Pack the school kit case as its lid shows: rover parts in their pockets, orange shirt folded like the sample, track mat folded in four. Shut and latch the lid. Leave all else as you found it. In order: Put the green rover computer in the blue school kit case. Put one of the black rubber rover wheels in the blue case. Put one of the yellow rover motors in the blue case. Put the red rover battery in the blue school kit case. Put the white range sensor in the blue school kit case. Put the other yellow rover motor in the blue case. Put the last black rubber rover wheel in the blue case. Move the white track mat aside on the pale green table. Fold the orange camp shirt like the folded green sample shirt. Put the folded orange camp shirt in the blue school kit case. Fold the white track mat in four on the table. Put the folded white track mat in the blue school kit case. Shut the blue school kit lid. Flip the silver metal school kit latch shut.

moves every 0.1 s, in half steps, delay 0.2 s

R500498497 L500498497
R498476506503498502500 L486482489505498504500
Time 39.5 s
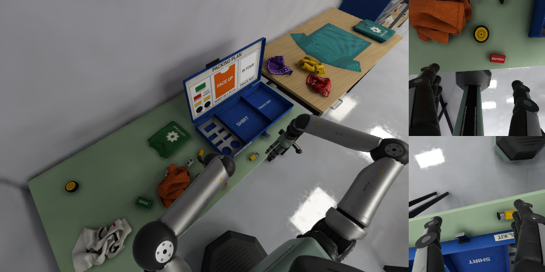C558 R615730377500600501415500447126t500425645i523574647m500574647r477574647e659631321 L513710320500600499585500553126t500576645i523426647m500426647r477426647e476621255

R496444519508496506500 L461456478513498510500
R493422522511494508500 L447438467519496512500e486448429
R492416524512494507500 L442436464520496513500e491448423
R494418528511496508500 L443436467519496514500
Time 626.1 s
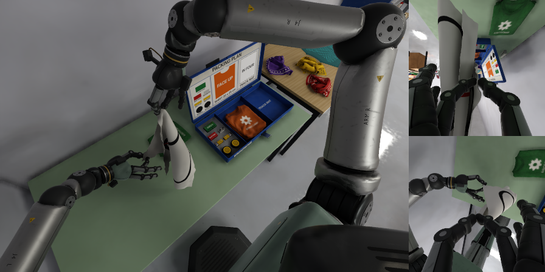C558 R471601340462589474547543577000t500491645i523578645m500503648r477577645e577544336 L444669330556556561431491572000t500511646i523422645m500493648r477423645e407611207

hold
hold
hold
hold
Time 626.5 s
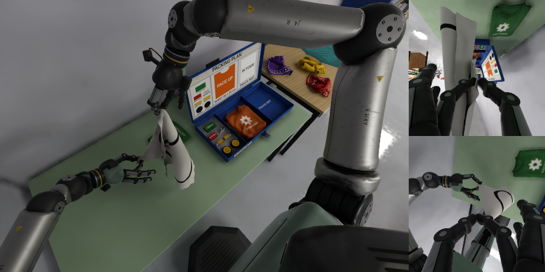C558 R471601340462589474547543577000t500491645i523578645m500503648r477577645e577544336 L441667327556556561431491572000t500511646i523422645m500493648r477423645e407610206

hold
hold
hold
hold
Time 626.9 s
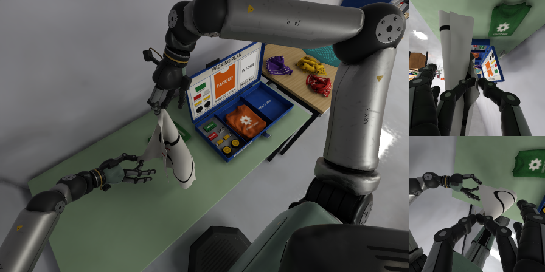C558 R471601340462589474547543577000t500491645i523578645m500503648r477577645e577544336 L441668327556556561431491572000t500511646i523422645m500493648r477423645e407610206

hold
hold
hold
hold
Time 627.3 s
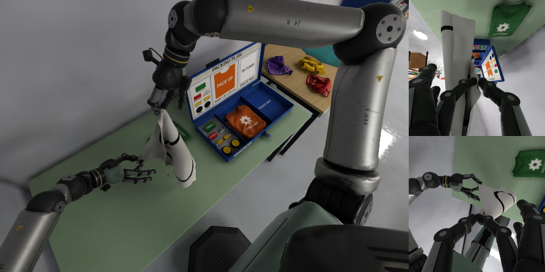C558 R471601340462589474547543577000t500491645i523578645m500503648r477577645e577544336 L441668327556556561431491572000t500511646i523422645m500493648r477423645e407610206

hold
hold
hold
hold
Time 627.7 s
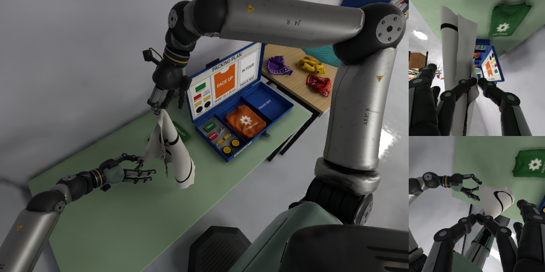C558 R471601340462589474547543577000t500491645i523578645m500503648r477577645e577544336 L441668327556556561431491572000t500511646i523422645m500493648r477423645e407610206

hold
hold
hold
hold
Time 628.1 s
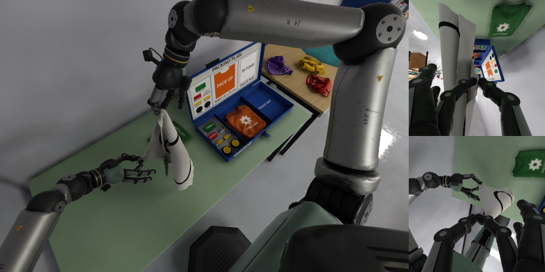C558 R471601340462589474547543577000t500491645i523578645m500503648r477577645e577544336 L441668327556556561431491572000t500511646i523422645m500493648r477423645e407610206

hold
hold
hold
R501502496502498501500 L491492488495500506500
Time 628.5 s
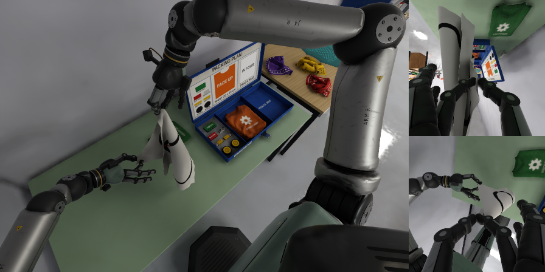C558 R471601340462589474547543577000t500491645i523578645m500503648r477577645e577544336 L441668327556556561431491572000t500511646i523422645m500493648r477423645e407610206

R501504496504498501500 L483484477492498511500
R502506494504498501500 L481480473490498513500
R502506491503496502500 L483482472489498514500
R500506493503496502500 L482484474489498514500
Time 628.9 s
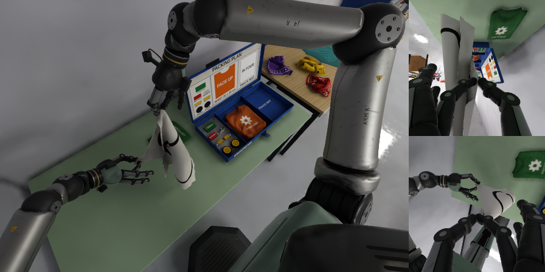C558 R470602340462589475546541578000t500491645i523578645m500503648r477577645e577544336 L438666324553561559431490572000t500511646i523422645m500493648r477423645e407606203

R500506497504498501500 L482484474489498514500
R501506496504498501500 L482482474489498514500
R501508496504498501500 L481480473489498514500
R501508496503498502500 L481480473491498516500
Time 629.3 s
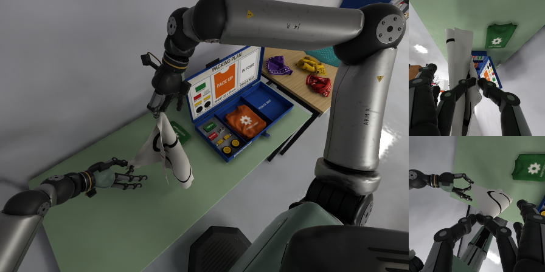C558 R470603339462590477544540581000t500491645i523578645m500503648r477577645e576544336 L433663318545571555431488572000t500511646i523422645m500493648r477423645e407600201

R502508494503496502500 L482480474491498516500
R504508495506496502500 L481480473489498514500e504468501
R502508497506498502500 L481482473489498514500e506466502
R501510496503498502500 L482480474489498514500
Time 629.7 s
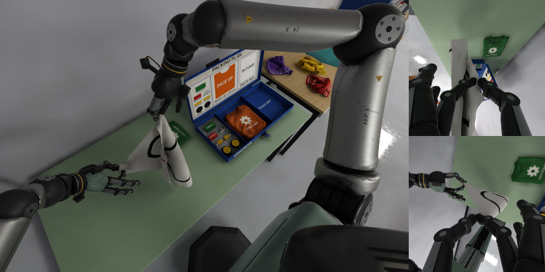C558 R469605338461590478542538582000t500491645i523578645m500503648r477577645e577544336 L429659313536578551431485571000t500511646i523422645m500493648r477423645e407596200

R501510496503498502500 L482478474489498514500
R500512497504498501500 L482476474489498514500
R499514494504496501500 L484476475489498514500
R499514494504496501500 L484476475492498514500
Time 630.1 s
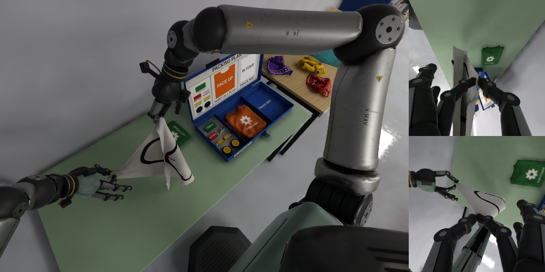C558 R469608337460590481540535585000t500491645i523578645m500503648r477577645e577544336 L423655307526586544432483571000t500510646i523422645m500493648r477423645e409588198

R499512494503498502500 L483476472492498514500
R499512494503498502500 L483476472489498514500
R498512493506496502500 L485476476489498514500
R498514493 L487474478489498514500
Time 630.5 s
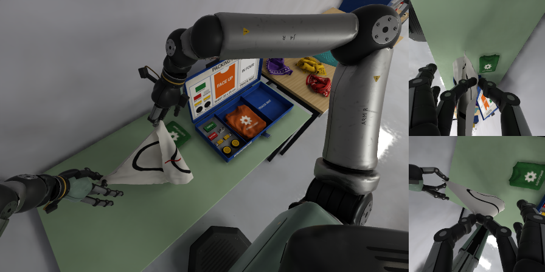C558 R468612336460590483538533586000t500491645i523578645m500503648r477577645e576545337 L418650301516591539433481571000t500510646i523422645m500493648r477423645e410583197

R496516495503498502500 L488474476489498514500e513462510
R496516495504498501500 L487474478489498514500e517452508
R498516493506498502500 L487474478491498516500e520452507
R496516489506496502500 L488474476491498516500e521454506
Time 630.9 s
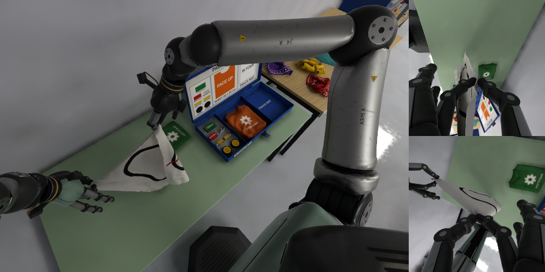C558 R466615335459590485535531588000t500491645i523578645m500503648r477577645e574545337 L414645296505595532434479572000t500510646i523422645m500493648r477423645e413575198

R493514490 L490474477489498514500e523454510
R493514490503498502500 L490474480489498514500e523454513
R493516490503498502500 L489476482491498516500e522462511
R493516490504496501500 L490474480491498516500e522464511
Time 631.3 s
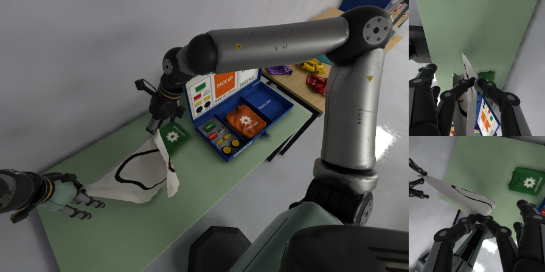C558 R464619334459590487533528590000t500491645i523578645m500503648r477577645e572546337 L410639291494597525435477573000t500510646i523422645m500493648r477423645e418565198

R492514491504496501500 L490474480489498514500e526460512
R493512490504498501500 L492476481489496514500e525464514
R492514487506498502500 L493478482492496514500e519474514
R490512487 L493478482491498516500e522470514
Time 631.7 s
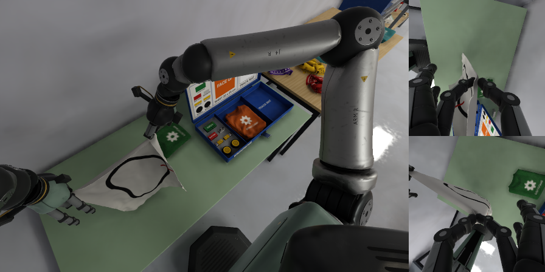C558 R462622332459590489531526592000t500491645i523578645m500503648r477577645e570546337 L407635287484597518437476574000t500510646i523422645m500493648r477423645e422559199

R490512487503496502500 L492476481491498516500e528464516
R490512487504496501500 L492476481489498514500e528468516
R492512487504498501500 L495478484490498513500
R496506492 L497486490496498509500
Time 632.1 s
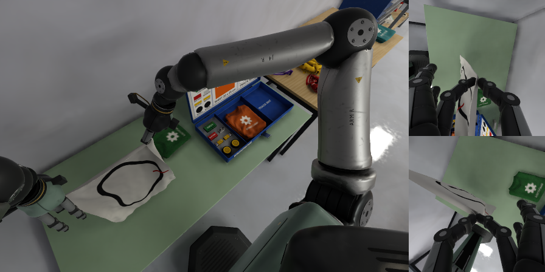C558 R459626329458590491528523593000t500491645i523578645m500503648r477577645e566546336 L404629282471595510438473574000t500510646i523422645m500493648r477423645e428550201

hold
hold
hold
hold
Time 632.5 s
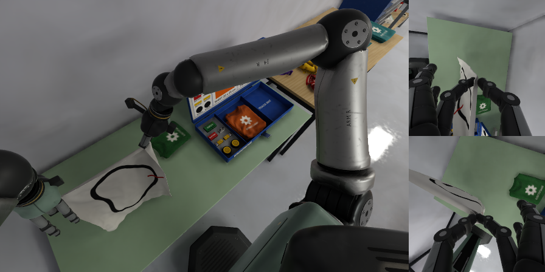C558 R457627328458590492528521594000t500491645i523578645m500503648r477577645e565547336 L403627281466594507439473574000t500510646i523422645m500493648r477423645e430549202

hold
hold
hold
hold
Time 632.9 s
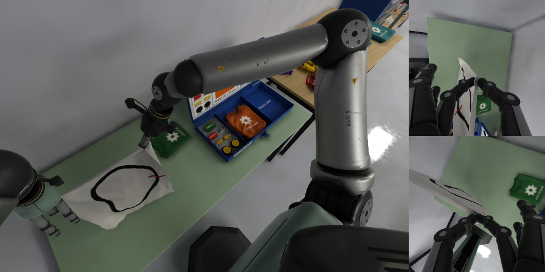C558 R457627328458590492528522594000t500491645i523578645m500503648r477577645e565547336 L403627281466594507439473574000t500510646i523422645m500493648r477423645e430549202

hold
hold
hold
hold
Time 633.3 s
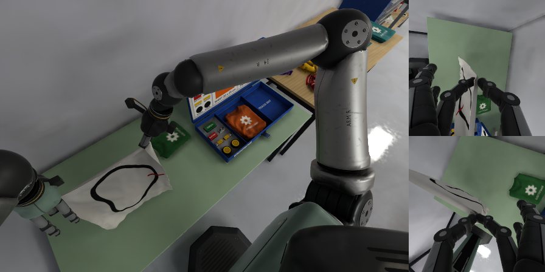C558 R457627328458590492528521594000t500491645i523578645m500503648r477577645e565547336 L403627281466594507439473574000t500510646i523422645m500493648r477423645e430549202

hold
hold
hold
hold
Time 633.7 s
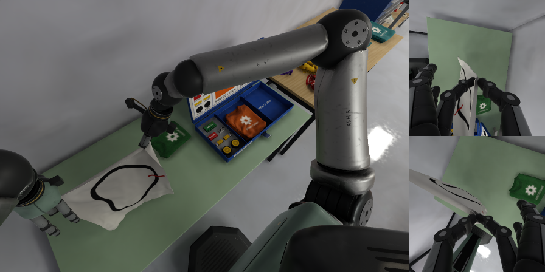C558 R457627328458590492528521594000t500491645i523578645m500503648r477577645e565547336 L403627281466594507439473574000t500510646i523422645m500493648r477423645e430549202

hold
hold
hold
hold
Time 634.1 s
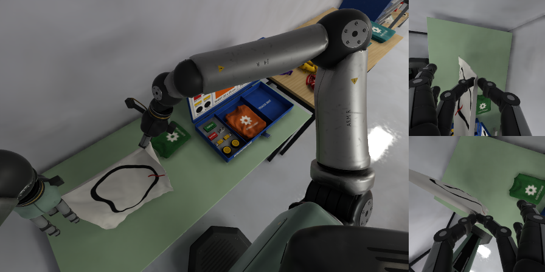C558 R457627328458590492528521594000t500491645i523578645m500503648r477577645e565547336 L403627281466594507439473574000t500510646i523422645m500493648r477423645e430549202

hold
hold
hold
hold
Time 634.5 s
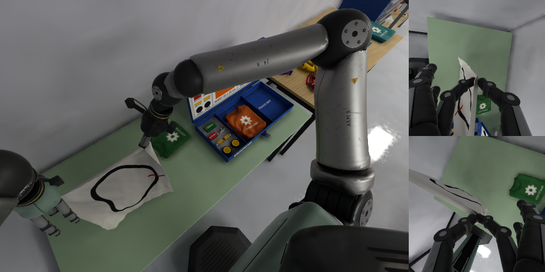C558 R457627328458590492528521594000t500491645i523578645m500503648r477577645e565547336 L403627281466594507439473574000t500510646i523422645m500493648r477423645e430549202

hold
hold
hold
hold
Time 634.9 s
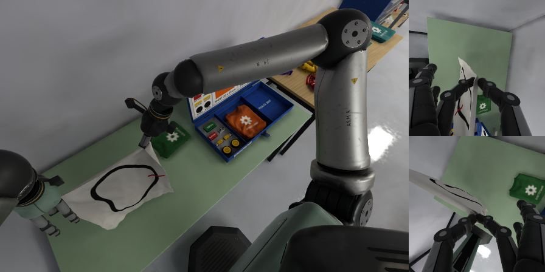C558 R457627328458590492528521594000t500491645i523578645m500503648r477577645e565547336 L403627281466594507439473574000t500510646i523422645m500493648r477423645e430549202

hold
hold
hold
hold
hold
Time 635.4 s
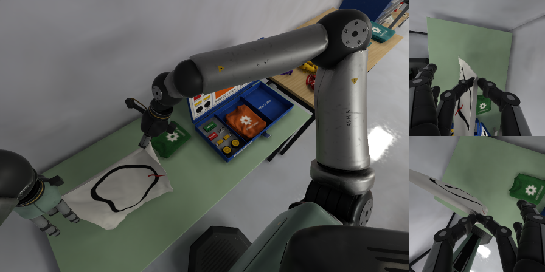C558 R457627328458590492528521594000t500491645i523578645m500503648r477577645e565547336 L403627281466594507439473574000t500510646i523422645m500493648r477423645e430549202

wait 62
R484500508505502504500 L484500508500500503500
R467500517508504506500 L465500516504500505500
R460500520508506506500 L458502519504500505500
R458500519508506506500 L458502519504502505500
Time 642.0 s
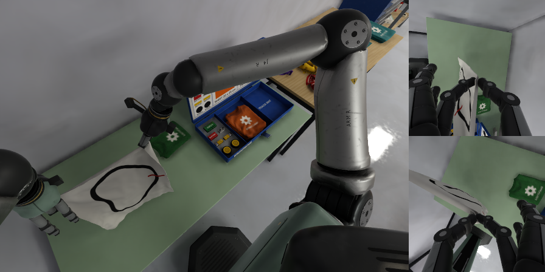C558 R455627329456590494529520594000t500491645i523578645m500503648r477577645e562547336 L400627282465593508439471574000t500510646i523422645m500493648r477423645e429549203

R460498520508506506500 L458502519505502506500
R463498519510506507500e462500484 L461500518505500506500
R463498519510508507500 L461498518505500506500
R461498518510508507500 L461498518507500508500
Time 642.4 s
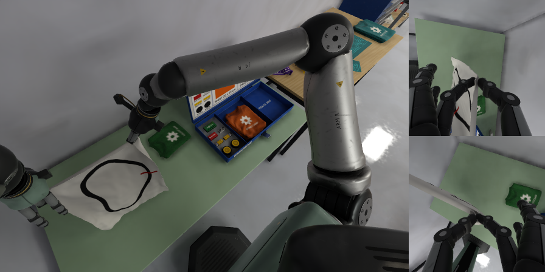C558 R445628334452588501532516593000t500491645i523578645m500503648r477577645e554547333 L390628287462592511441467574000t500510646i523422645m500493648r477423645e427551206

R460498520510506507500 L461502518505500506500
R461500521508506506500 L461502521505502506500e497508520
R469504524506506505500 L466504525505502506500e497506523
R477506527505506504500 L477504527504500505500e495512526
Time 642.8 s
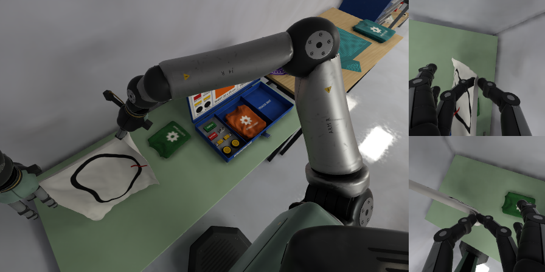C558 R435627339449585510536511593000t500491645i523578645m500503648r477577645e547549330 L381628292458590515443462572000t500510646i523422645m500493648r477423645e426553209

R481506528505506504500 L481506528504500505500e489520527
R482506527505506504500 L479506527504500505500e486526525
R479506527503506502500 L478506526504500505500
R478508526503504502500e471528505 L479506524504500505500
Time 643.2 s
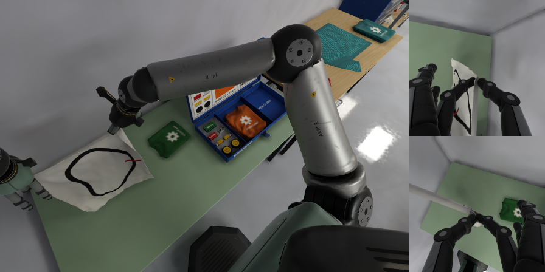C558 R429629345447584515540509591000t500491645i523578645m500503648r477577645e542551330 L374630298455588517445457572000t500510646i523422645m500493648r477423645e424557214

R478508526505504504500e473534512 L479506527504500505500e491524526
R479508527505506504500 L479506527504500505500e487530528
R479506527503506502500 L479508527504500505500
R481508526503506502500 L481508526504500505500
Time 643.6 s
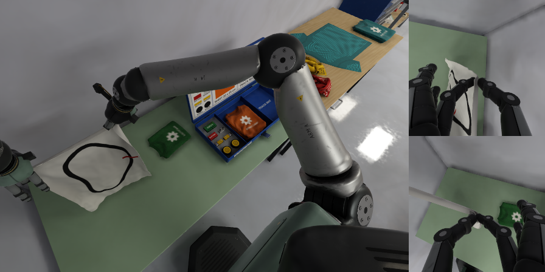C558 R423631351446582519543507590000t500491645i523578645m500503648r477577645e536557331 L369632304452586520446454571000t500510646i523422645m500493648r477423645e422561219

R491512516 L489512514
R499518504 L499516504
R504518501 L503518500502500501500
R504520501 L503520500
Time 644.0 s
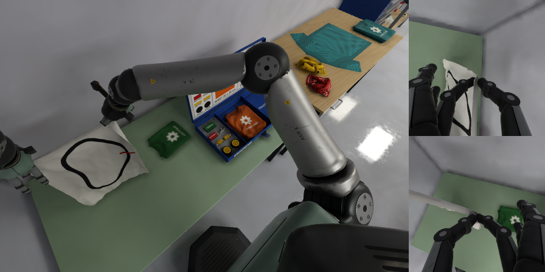C558 R419634356446581522546506588000t500491645i523578645m500503648r477577645e533560331 L365635309450584521447451570000t500510646i523422645m500493648r477423645e422564222

R504520501 L503520500
R504520501e493524512 L503520500e491522508
R510518493500500500500e498526519 L510518493498500499500e487526500
R516516485498500499500 L516514485
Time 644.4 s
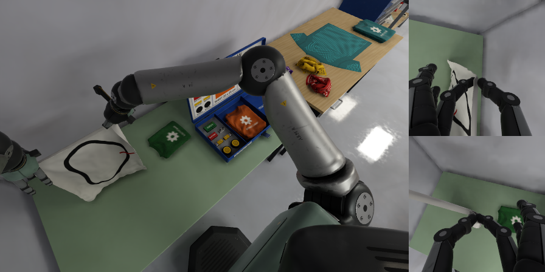C558 R419639356446581523546506589000t500491645i523578645m500503648r477577645e532563332 L365640309450584522448451570000t500510646i523422645m500493648r477423645e420567222

R516508489 L514506488
hold
L505498496
hold
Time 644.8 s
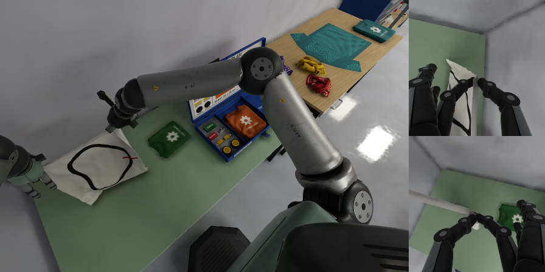C558 R421642354447582522546506588000t500491645i523578645m500503648r477577645e534564335 L366643307451584521447452570000t500510646i523422645m500493648r477423645e418569220

hold
hold
L504496501
R506498499
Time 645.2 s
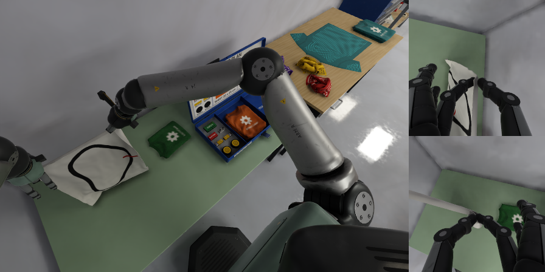C558 R421642354447582522546506588000t500491645i523578645m500503648r477577645e533564335 L366643307451584521447452570000t500510646i523422645m500493648r477423645e418569220

hold
hold
hold
hold
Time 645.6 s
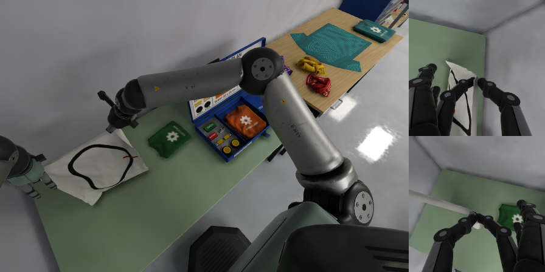C558 R421642354447582522546506588000t500491645i523578645m500503648r477577645e533564335 L367643307451584521447452570000t500510646i523422645m500493648r477423645e419569220

hold
hold
R513506490500500497500 L512506491498500499500
R522512481 L519512482497500498500
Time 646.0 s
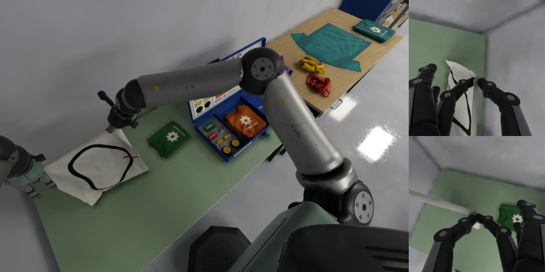C558 R421642354447582522546506588000t500491645i523578645m500503648r477577645e533564335 L366643307451584521447452570000t500510646i523422645m500493648r477423645e419569220

R523514480498500496500 L523516477
R523514480 L523514480498500499500
R523516480498500496500 L521514479497500498500
R523516480 L521516479497500498500
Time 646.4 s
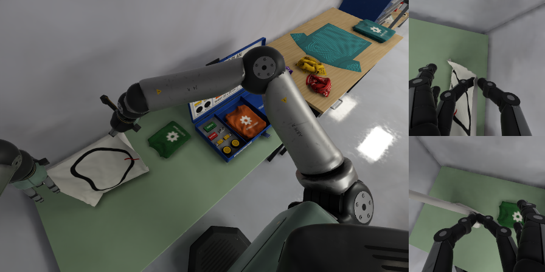C558 R424645351448583521546506588000t500491645i523578645m500503648r477577645e534564335 L369646304452585520447453571000t500510646i523422645m500493648r477423645e418569218

R527516475497500498500 L527516475495498496500
R531516469494500495500 L531516469495498496500
R533516467495500494500 L533516467495500496500
R534516465495502494500 L532516464494500495500
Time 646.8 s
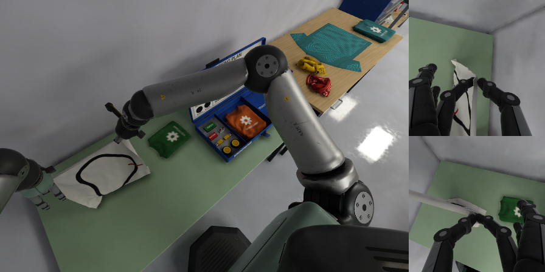C558 R429650345451585519547507588000t500491645i523578645m500503648r477577645e536564336 L374650298454587517445457572000t500510646i523422645m500493648r477423645e416570213

R534516465494502495500 L531516466494498495500
R534516468494500495500 L533518467495498494500
R534518468495500494500 L533518467495500494500
R533518467495502494500 L533516467494500495500e500498490
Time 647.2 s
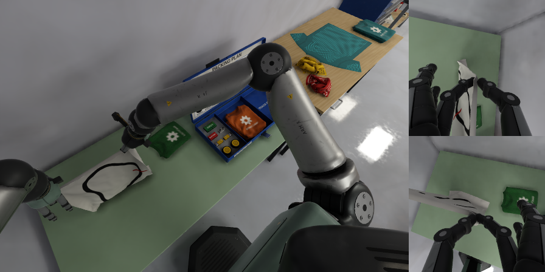C558 R435654338454588516547509588000t500491645i523578645m500503648r477577645e538563338 L381655291457589513443462573000t500510646i523422645m500493648r477423645e415571209

R534518465495502494500 L533516467494498495500
R535516467494500495500 L533516467494498495500
R533518467494500495500 L534520465494500495500
R533520467495502494500 L533520467494500495500
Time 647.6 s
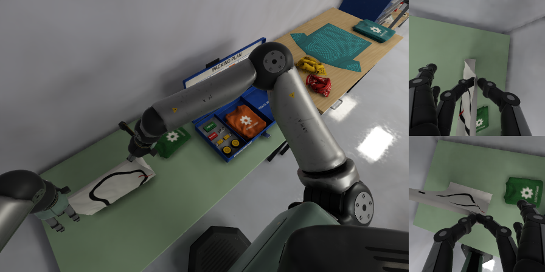C558 R442658330458590512549510587000t500491645i523578645m500503648r477577645e540563339 L387659283460591509441467574000t500510646i523422645m500493648r477423645e415571206

R534520465495502494500 L531520466494498495500
R533520467493502492500 L531520466494498495500
R533520467493502492500e494502498 L533520467494498495500
R534520465495502494500 L533520467495498494500
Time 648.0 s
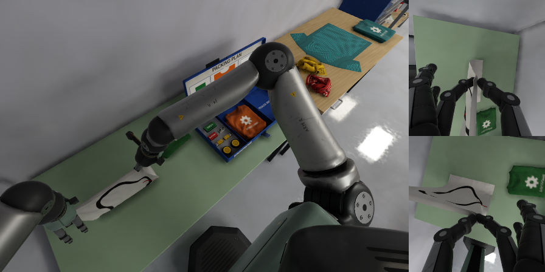C558 R448663323462592509550512586000t500491645i523578645m500503648r477577645e540565339 L394664276464593505440472575000t500510646i523422645m500493648r477423645e414573202

R534520468495502494500 L534520465495500494500
R533522467493502492500 L534520465492500494500
R533520467493502492500 L531520466492498494500
R530518470495502494500 L527520471494498495500e500502497
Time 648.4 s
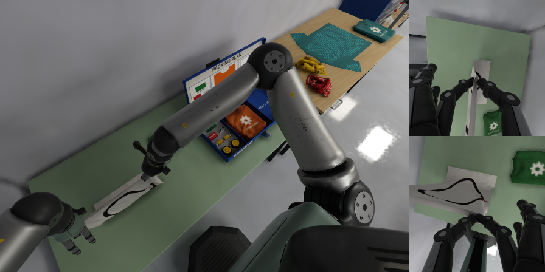C558 R455668315467594505552513584000t500491645i523578645m500503648r477577645e539565339 L401669268468595501438478576000t500510646i523422645m500493648r477423645e413575200

R522510481 L519510482
R510502493 L509500494
hold
hold
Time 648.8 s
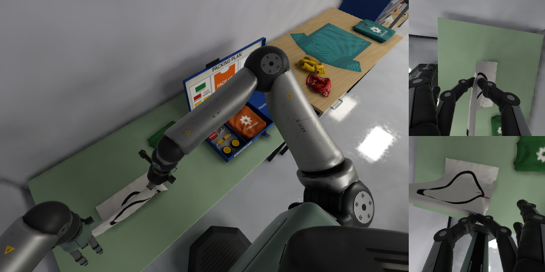C558 R460671310471596503553514583000t500491645i523578645m500503648r477577645e538566340 L405672263470595497437483576000t500510646i523422645m500493648r477423645e413575199

hold
hold
hold
hold
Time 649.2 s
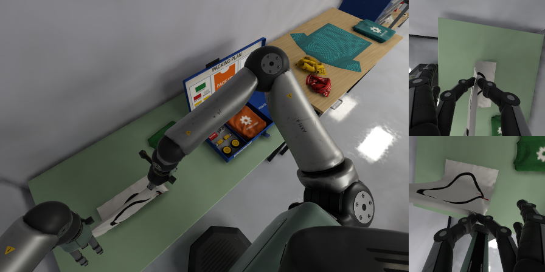C558 R459671310471596503553514583000t500491645i523578645m500503648r477577645e538566340 L405672263471596497437483576000t500510646i523422645m500493648r477423645e413575199

hold
hold
hold
hold
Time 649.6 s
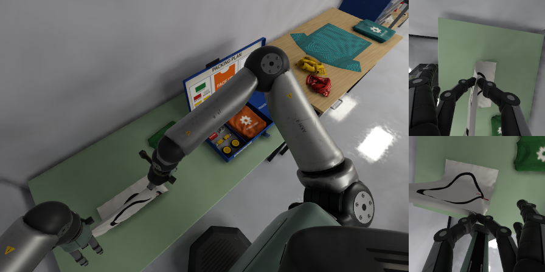C558 R459671310471596503553514583000t500491645i523578645m500503648r477577645e538566340 L405672263471596497437483576000t500510646i523422645m500493648r477423645e413575199

hold
hold
hold
hold
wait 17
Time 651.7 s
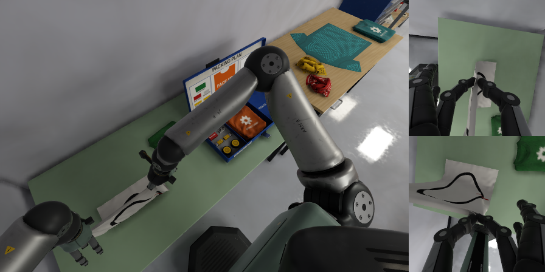C558 R459671310471596503553514583000t500491645i523578645m500503648r477577645e538566340 L405672263471596497437483576000t500510646i523422645m500493648r477423645e413575199

hold
hold
hold
hold
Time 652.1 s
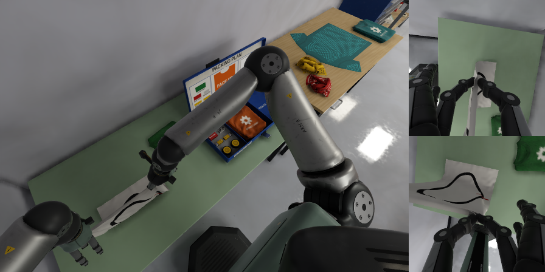C558 R459671310471596503553514583000t500491645i523578645m500503648r477577645e538566340 L405672263471596497437483576000t500510646i523422645m500493648r477423645e413575199

hold
hold
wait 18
R506498499 L505498496
R512502491497500498500 L511502488497500498500e502492501
